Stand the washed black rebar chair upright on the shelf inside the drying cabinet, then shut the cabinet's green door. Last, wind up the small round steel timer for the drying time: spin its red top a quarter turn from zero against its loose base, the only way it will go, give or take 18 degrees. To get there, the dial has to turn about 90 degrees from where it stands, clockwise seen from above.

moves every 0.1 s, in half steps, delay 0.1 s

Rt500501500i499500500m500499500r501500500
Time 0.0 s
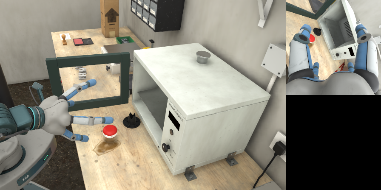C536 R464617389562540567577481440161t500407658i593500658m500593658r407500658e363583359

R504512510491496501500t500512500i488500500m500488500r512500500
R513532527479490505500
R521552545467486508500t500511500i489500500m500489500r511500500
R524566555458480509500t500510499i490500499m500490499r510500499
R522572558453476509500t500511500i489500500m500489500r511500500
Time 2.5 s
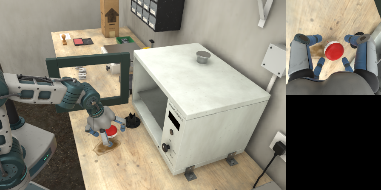C536 R475675426523593530596474507095t500443658i557500658m500557658r443500658e407583369

hold
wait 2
Rt500512500i488500500m500488500r512500500
hold
Rt500512500i488500500m500488500r512500500
Rt500512500i487500500m500487500r513500500
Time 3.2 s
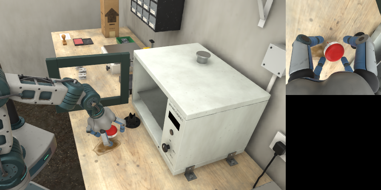C536 R475676426523593530596474507086t500448658i553500658m500553658r447500658e408583369

Rt500512500i487500500m500487500r513500500
Rt500506500i494500500m500494500r506500500
Rt500508497i487500495m500486495r514500495
Rt500519492i470500487m500469487r530500487
Rt500529486i456500476m500455476r544500476
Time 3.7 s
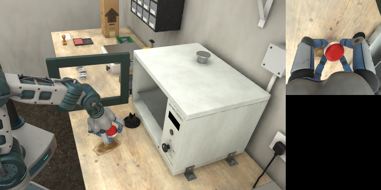C536 R475676426523593530596474507061t500461658i540500659m500541659r460500659e408583369

Rr544500476
R499488491m500457476
R500466474500502500500
R498460445500504500500
R498476419500504500500
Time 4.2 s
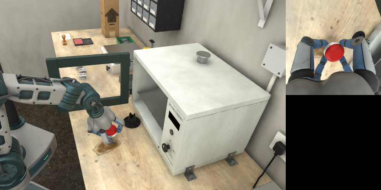C536 R475674424523593530596474507057t500463656i538500657m500539657r461500657e406583367

R497494400500506500500
R496500395500506500500
R496500395500506500500
R498500396500506500500
R498504409500506500500
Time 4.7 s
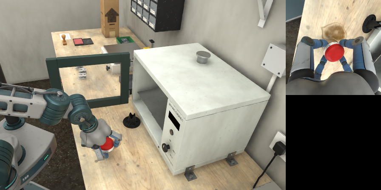C536 R475670399525593529596473502057t500463656i538500657m500539657r462500657e395583360

R496506429499506502500
R498506456
hold
R501500496498500499500
hold
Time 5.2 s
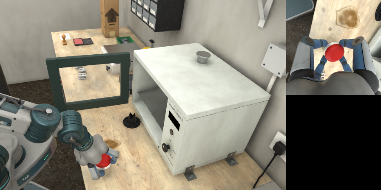C536 R474671383525593528597474499057t500463656i538500657m500539657r461500657e393583358

hold
R498510499
R498520499
R498524499
R500520500
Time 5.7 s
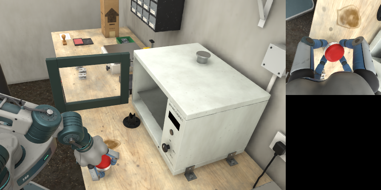C536 R474674383526593527596474499057t500463656i538500657m500539657r461500657e393583358

hold
hold
hold
R499502502t500521492i467500485m500466484r534500484
Rt500507498i488500496m500488496r512500496
Rt500499500i501500500m500501500r499500500
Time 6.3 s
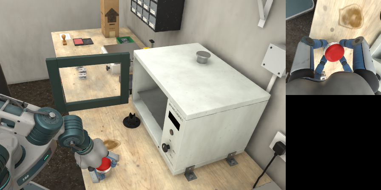C536 R474676383526593527596474499057t500463656i538500657m500539657r462500657e394583358

R500502500t500497500i503500500m500503500r497500500
Rt500495500i505500500m500504500r495500500
Rt500485501i514500500m500514500r485500500
Rt500486501i514500500
Rt500490501i510500500m500509500r491500500
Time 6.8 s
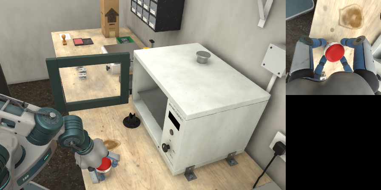C536 R474676383526593527596474499070t500456657i544500657m500545658r455500658e394583358

Rt500497500i503500500
hold
R498494499
R497466497
R496432499501500498500
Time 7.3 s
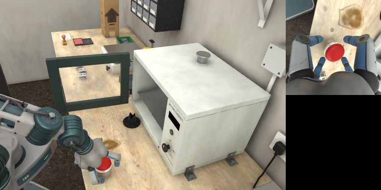C536 R474675383525593527597474499088t500446657i553500657m500553658r446500658e394583358

R508418518507500494500
R523424546511500487500
R541450576516498481500
R551476600522498477500
R548494612525498475500
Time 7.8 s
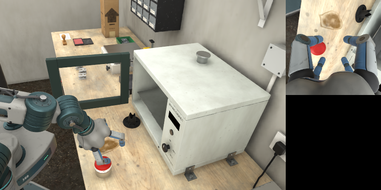C536 R480658394535587535593464496089t500446657i553500657m500553658r446500658e389583358

R540502617526498474500
R527506621527498474500
R519510621529498475500
R513514619529498475500
R507514613529500475500
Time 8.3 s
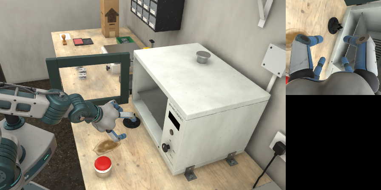C536 R488659422550569552585448488089t500446657i553500657m500554658r446500658e397583362

R502512593523500479500
R499510568517500485500
R498506538509498493500
hold
R500500500501500498500
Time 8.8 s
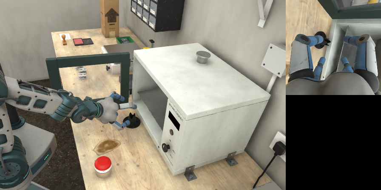C536 R489661444558551564576439478089t500446657i553500657m500554658r446500658e407583369

hold
hold
R514522514
R527540530
R534548539
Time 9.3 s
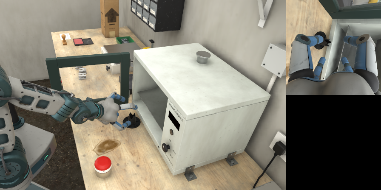C536 R491663446559550564576439478089t500446657i553500657m500554658r446500658e409583370

R533540537
R531532531
R528524528e538518530
R515512517e518514514
R503504503
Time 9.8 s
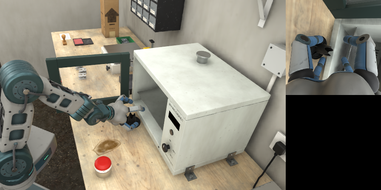C536 R499672454559550564576439478089t500446657i553500657m500554658r446500658e423587381

hold
R500500500
hold
hold
Rt500506500i494500500m500494500r506500500
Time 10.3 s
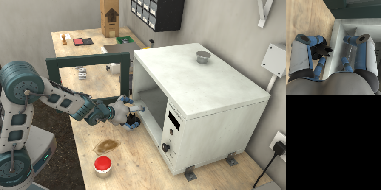C536 R499672455559550564576439478089t500446657i553500657m500554658r446500658e424587382

Rt500512500i488500500m500488500r512500500
Rt500512500i488500500m500488500r512500500
Rt500512500i488500500m500487500r512500500
Rt500512500i488500500m500487500r512500500
Rt500512500i488500500m500487500r512500500
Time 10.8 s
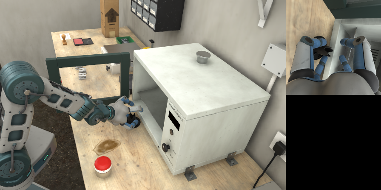C536 R499673455559550564576439478061t500461658i540500657m500540658r459500658e423587382

Rt500502499i497500499m500497499r503500499
Rt500503498i494500498m500494497r507500497
Rt500506497i492500496m500492496r511500495
Ri490500496m500490496r512500496
R496496499t500508498r511500497
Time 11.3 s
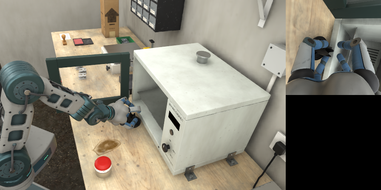C536 R499673455559550564576439478044t500466657i530500656m500530656r466500657e423587382

R481474493i496500499
R464448483
R456422474500502500500t500506498m500499500
R463410468500504500500
R485406466500508500500
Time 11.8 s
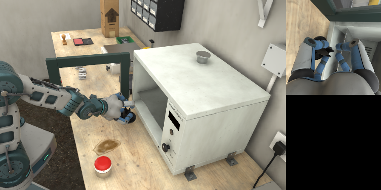C536 R493663452559550563576438478036t500468657i523500653m500523653r466500657e413584374

R508408464500512500500
R523426470499512502500
R526448478499510502500
R518472488
hold
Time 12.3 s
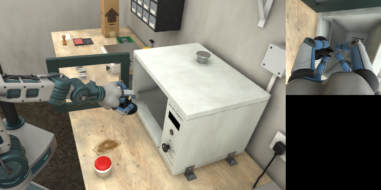C536 R495643443564551558574439471035t500468657i523500653m500522653r466500657e400583364

R501498498501500498500
hold
hold
R531502514500504500500
R562504529500508500500
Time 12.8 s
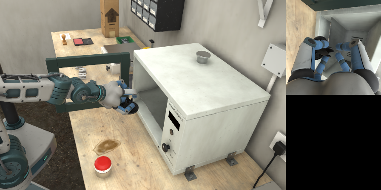C536 R495641443565550558573439471035t500468657i523500653m500522653r466500657e400583364

R586506538499510502500
R592504539500510500500
R595504538501510498500
R594506539501510498500
R581512534501508498500
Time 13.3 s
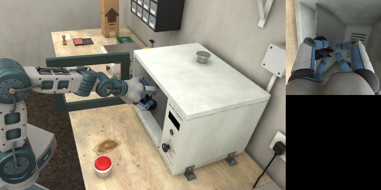C536 R519643453569551552571439465035t500468657i523500653m500522653r466500657e417584378

R564520528501506498500
R545522518
R530520512
R516512504
hold
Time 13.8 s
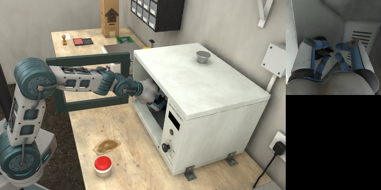C536 R532647458571550549570439462035t500468657i523500653m500522653r466500657e430588388

hold
hold
hold
R500500500t500503499r506500498
Rt500501500r499500500
Rt500498500i502500500m500502500r498500500
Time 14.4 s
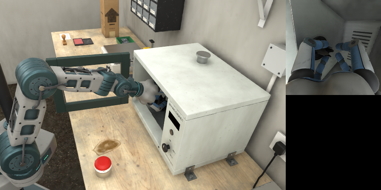C536 R532648458571550549569439462036t500468657i523500653m500522653r466500657e431588388

Rt500496500i505500500m500505500r496500500
Rt500489500i515500502m500515502r490500500
Rt500478500i525500503m500525503r479500500
Rt500483500i523500503m500523503r483500500
Rt500491500i517500502m500517502r491500500
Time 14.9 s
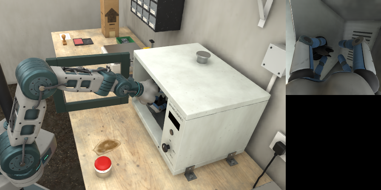C536 R532648458571550549569439462069t500451657i539500656m500539656r452500657e431588388

Rm500509501
Ri504500501m500505501
R488498491t500501500
R465494475
R442488462i501500500
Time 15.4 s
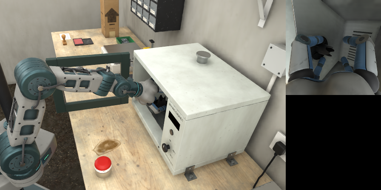C536 R531648457571550549569439462086t500447657i552500657m500552657r447500657e430588388

R431484457
R424480457
R416474458499500502500
R407468457
R405466458
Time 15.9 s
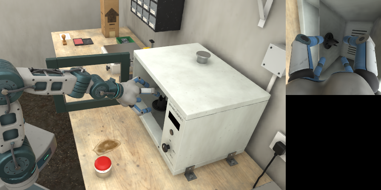C536 R511642446572550549569439462086t500447657i553500657m500552657r447500657e413583375

R412468463
R425472468
R448482479
R476492490
hold
